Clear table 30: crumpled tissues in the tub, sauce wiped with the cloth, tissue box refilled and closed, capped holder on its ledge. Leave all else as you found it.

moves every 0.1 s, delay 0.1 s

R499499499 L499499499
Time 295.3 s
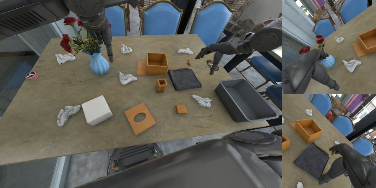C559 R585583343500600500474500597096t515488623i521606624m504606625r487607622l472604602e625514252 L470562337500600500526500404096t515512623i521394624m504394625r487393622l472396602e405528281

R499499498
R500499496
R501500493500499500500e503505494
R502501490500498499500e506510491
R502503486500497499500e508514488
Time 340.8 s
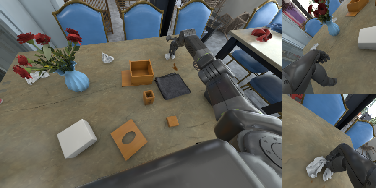C559 R567622418499600500501500600000t516539624i522551626m503545625r488547621l472588610e580573317 L374589250500600500492500400069t515495624i521411625m504412625r487411622l473409609e387580163

R497451492 L483488547500493500500e467471532
R492446484500498499500e522482495 L481486555500492500500e466466537
R489448475500497499500 L480487557500491501500e468462540
R485451466500496500500 L481489559501490501500
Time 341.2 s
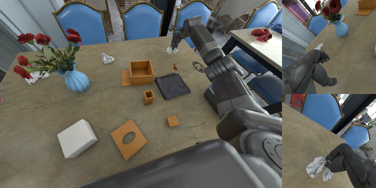C559 R566605415500600500500500600000t516539624i522551626m503545625r488547621l472588610e586567316 L368585267501600499500499400069t515495624i521411625m504412625r487411622l473409609e376570174

R483455461499496501500 L481492558501490501500
R481458458499495501500 L480496558501490500500
R480460457499495500500 L480499558501490500500
R479465454500495500500 L480504559501490500500
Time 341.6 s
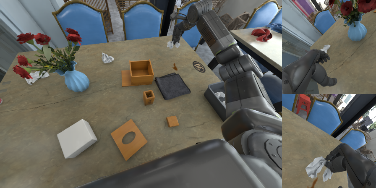C559 R559588402500600500494500600000t516539624i522551626m503545625r488547621l472588610e596563311 L361582289500600499513499401069t515495624i521411625m504412625r487411622l473409609e367554191

R477470451499495500500 L480508558501490501500e495468553
R476479447499494501500 L480513557501490501500e498471554
R475488445499494501500 L480516556501490501500
R475499444499494501500e515501488 L481521555501490501500
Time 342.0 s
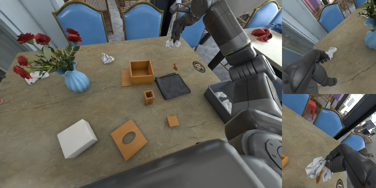C559 R550576384501600501488500599000t516539624i522551626m503545625r488547621l472588610e602561307 L354585312501600499526499403069t515495624i521411625m504412625r487411622l473409609e364541210

R474506445499494500500 L481523554501490501500
R474514446499494500500 L481527553501490501500
R475519447499495500500 L482528552501491500500
R478522451499496501500 L483528549501491500500
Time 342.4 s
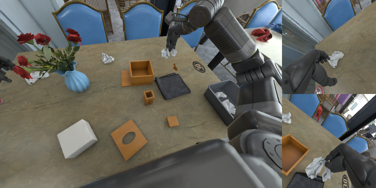C559 R540578364501600501480500598000t516539624i522550626m503545625r488547621l472588610e607562303 L346594333500600499538499407069t515495624i521411625m504412625r487411622l473409609e367537233

R479523455499496501500 L484525546501492501500
R483521464499496501500 L486521538501493501500
R488515472 L490516529501495501500
R494508484 L494509515
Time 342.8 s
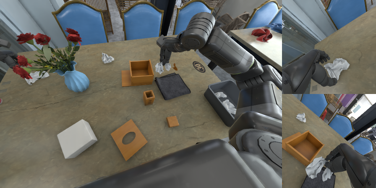C559 R532586347500600500475500597000t516539624i522550626m503545625r488547621l472588610e609566300 L341604350500600500547499412069t515495624i521411625m504412625r487411622l473409609e376544255

R498503493500499500500 L498503505
hold
L501498499500499500500
R500499499 L501499499
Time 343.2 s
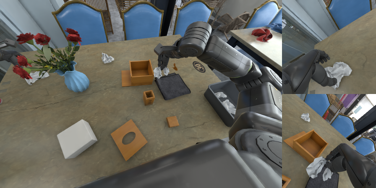C559 R530589343500600500473500596000t516539624i522550626m503545625r488547621l472588610e609567299 L339607355500600500549500413069t515495624i521411625m504412625r487411622l473409609e379547261

hold
hold
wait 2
L502498499
L503498499
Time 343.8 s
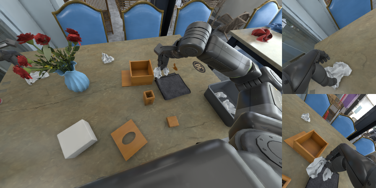C559 R530589343500600500473500596000t516539624i522550626m503545625r488547621l472588610e609567300 L339607355500600500550500413069t515495624i521411625m504412625r487411622l473409609e379547261

hold
hold
hold
L500508498t500494500i500506500m500505500r500505500l500505501
L500519496e500507501
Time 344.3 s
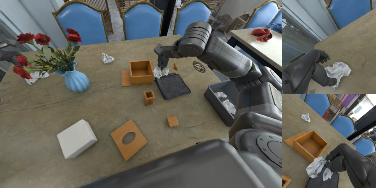C559 R530589343500600500473500596000t516539624i522550626m503545625r488547621l472588610e609567300 L340607355500600500550500413069t515495624i521411625m504412625r487411622l473409609e379547261

L500530495i500506500m500505500r500505500l500504500e501512501
L500533496t500495500i500505500m500505500r500505500l500503499e502515502
L501530498t500496500i500505500m500505500r500505500l500503500
L501523499t500496500i500505500m500505500r500505500l500504500
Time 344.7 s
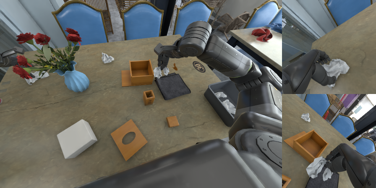C559 R530589343500600500473500596000t516539624i522550626m503545625r488547621l472588610e609567300 L339616354500600500550500413056t515489624i521418625m504418625r487417622l473416609e379550261

R501498499 L501511499t500496500i500505500m500505500r500505500l500505500
L501504499t500496500i500505500m500505500r500505500
Lt500496500i500505500m500505500r500505500l500504500
Lt500496500i500504500m500505500r500505500l500505500
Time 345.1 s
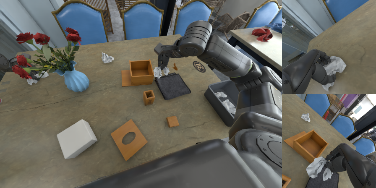C560 R530588343500600500473500596000t516539624i522550626m503545625r488547621l472588610e609567299 L339622353500600500550500413045t515484624i521425625m504424625r487423622l473421609e380554262

Lt500496500i500504500m500505500r500505500
Lt500496500i500504500m500505500r500505500l500505500
Lt500496500i500504500m500505500r500505500l500505500
Lt500496500i500504500m500505500r500505500l500505500
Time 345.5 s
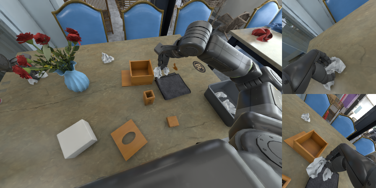C559 R530588343500600500473500596000t516539624i522550626m503545625r488547621l472588610e609567300 L339623354500600500550500413034t515480624i521430625m504431625r488430622l473426609e380554262

Lt500496500i500504500m500505500r500505500l500505500
R500499499 Lt500495500i500504500m500505500r500505500l500505500
Lt500495500i500504500m500505500r500505500l500505500
Lt500495500i500504500m500505500r500505500l500505500
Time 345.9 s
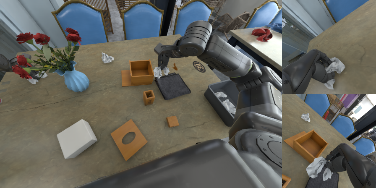C559 R530588343500600500473500596000t516539624i522550626m503545625r488547621l472588610e609567300 L339623354500600500550500413025t515475624i521435625m504437625r488436622l473433609e380554262

Lt500495500i500504500m500505500r500505500l500505500
Lt500495500i500504500m500505500r500505500l500505500
Lt500494500i500504500m500505500r500505500l500505500
Lt500494500i500505500m500505500r500505500l500505500
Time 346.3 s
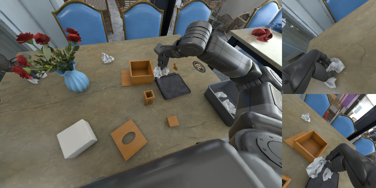C559 R530588343500600500473500596000t516539624i522550626m503545625r488547621l472588610e609567300 L339623354500600500550500413014t515471625i521440625m504443625r487442622l472439609e380554262

Lt500493500i500505500m500505500r500505500l500505500
Lt500493499i500505500m500505500r500506500l500505500
Lt500492499i500505500m500505500r500506500l500505500
Lt500493500i500505500m500505500l500505500
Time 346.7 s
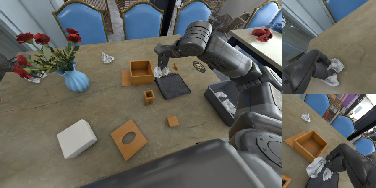C559 R530588343500600500473500596000t516539624i522550626m503545625r488547621l472588610e609567300 L339622354500600500550500413002t515464625i521445625m504449625r487448622l472446609e380554262

Li500505499
Lt500492499i500506498
Lt500490497m500503498
R506496498500502500500 L501494498t502476490i499513495m501507496
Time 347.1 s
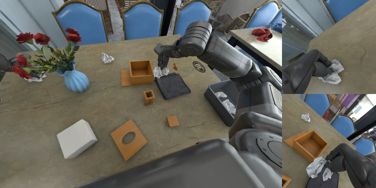C559 R530588343500600500473500596000t516539624i522550626m503545625r488547621l472588610e609567300 L339622354500600500550500413000t515462626i521448626m504452626r487453622l472450609e380554262

R516491495500506500500 L501482498t504464482i498520491m501510494
R530484491500510500500e518485484 L502466497501501501500t505461478i497523489m502512493
R543478487500513500500e526479475 L504452493501502501500
R552476485500516500500e531477467 L509447484500503500500m503510494
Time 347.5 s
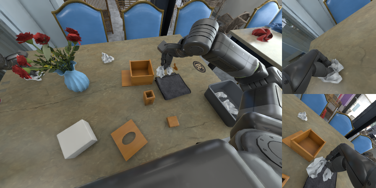C560 R536586341500600500480500598000t516539624i522550626m503545625r488547621l472588610e613564296 L340617353500600500550500413000t515460625i521447626m502453625r487453622l472451609e379551260

R556475485500518500500e531477462 L514449473500505500500t505462479
R557477485500519500500 L519456464500507500500
R558480484500519500500 L522462457500508500500
R560485483500519499500 L525467453500509499500
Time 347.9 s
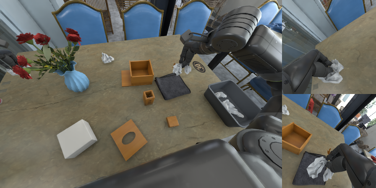C559 R555577336500600500502500600000t516539624i522551626m503545625r488547621l472588610e624555282 L344599345499600501544501410000t516460625i522447626m503453625r487453622l472451609e372539247

R561490483500520499500 L526469451500510499500e487492444
R561496484500520500500 L526473450499510500500
R561503484500520500500i496478489e511473435 L527477448499510500500
R559511484499519500500t504535481 L527484447499510500500
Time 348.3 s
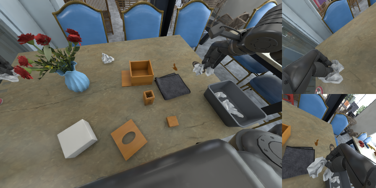C559 R578573330500600500528500596000t516539624i522551626m503545625r488547621l472588610e633545260 L353587327499600501533502406000t516460625i522447626m503453626r487453622l472451609e366536225

R558518484500519500500 L528489445499510499500
R556522485500519500500 L528494446499510499500
R556527485500519499500 L528499445499510499500
R551530486500517499500 L527503446499510499500
